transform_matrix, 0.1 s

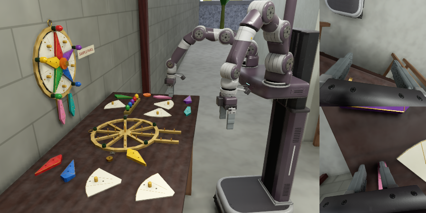R 523 -351 23, 1 1 -100, 31 95 1, 34. L 363 381 146, 0 0 -100, 0 100 0, 94. Base. Camera 716 1399 642, -6 -93 -37, -100 7 -2
right matrix: -0.952 0.306 0.008 0.523 0.306 0.952 0.008 -0.351 -0.005 0.010 -1.000 0.023; gripper: 0.034
left matrix: -1.000 0.000 -0.002 0.363 0.000 1.000 -0.001 0.381 0.002 -0.001 -1.000 0.146; gripper: 0.094
base: 0.000 0.000 0.000

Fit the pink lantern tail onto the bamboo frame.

right matrix: -0.952 0.305 0.000 0.523 0.305 0.952 0.001 -0.351 0.000 0.001 -1.000 0.031
left matrix: -1.000 0.000 -0.001 0.364 0.000 1.000 0.000 0.380 0.001 0.000 -1.000 0.147
